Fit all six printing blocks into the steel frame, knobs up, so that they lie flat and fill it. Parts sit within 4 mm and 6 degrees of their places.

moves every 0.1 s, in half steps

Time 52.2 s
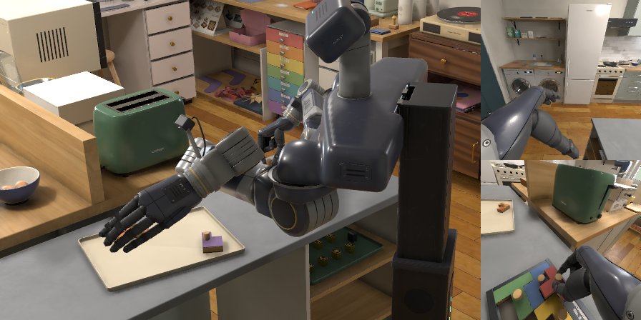C524 R508744791488589457404501527004t515533624i516558625m507545562r490543556l478542551e539710734 L441667559436574521553522582096t515512623i521394624m504394625r487393622l472396602e471672632

R500500496
hold
R501498494
R504500496
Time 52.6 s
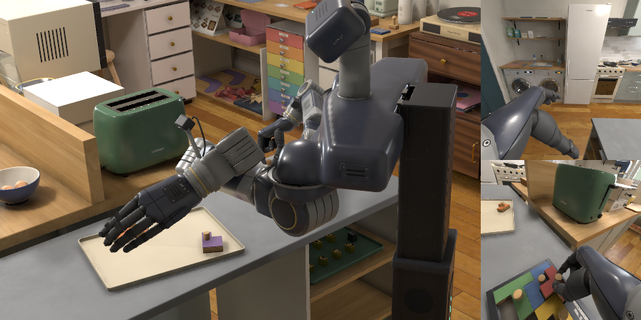C524 R508744791488590457404501527004t515533624i516558625m507545562r490543556l478542551e539710734 L441667559436574521553522582096t515512623i521394624m504394625r487393622l472396602e471672632

R504502496500498500500
R502504496
R502506498500498500500
R502510498
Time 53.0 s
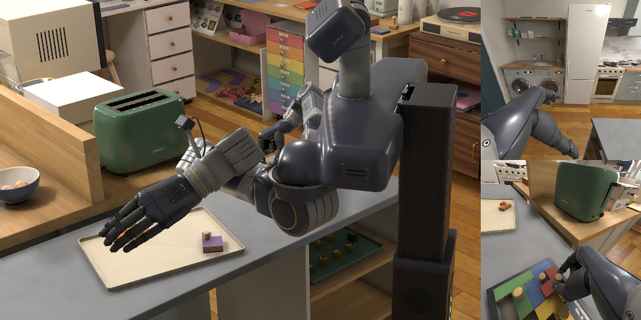C524 R508746791489589457403501526004t515533624i516559625m507545562r490543556l478542551e539710734 L441667559436574521553522582096t515512623i521394624m504394625r487393622l472396602e471672632

R500510498
R500508498
R500504498
R502502498
